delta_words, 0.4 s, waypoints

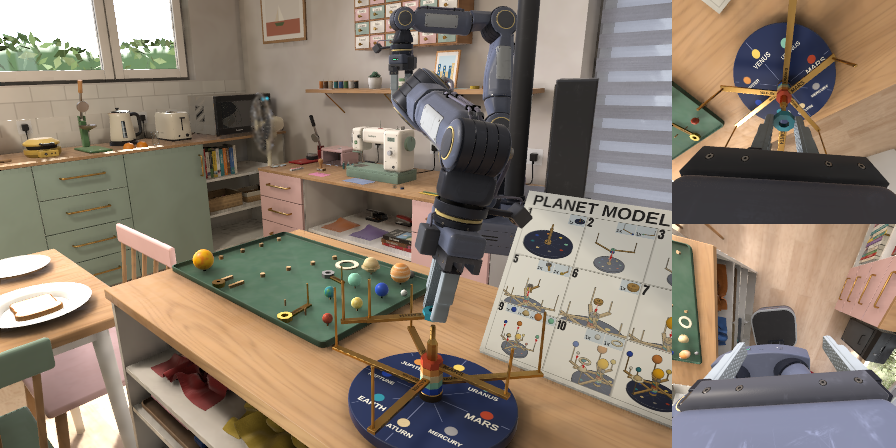R 208 69 1635, 0 100 0, 46 0 89, 110. L 130 313 624, -20 98 -2, 9 0 -100, 29. Base. Camera 1317, -1 29 96, 100 3 0

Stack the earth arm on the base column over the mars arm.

R right 0 L left 1 down 40 tipaway 0 close 29 B500500500
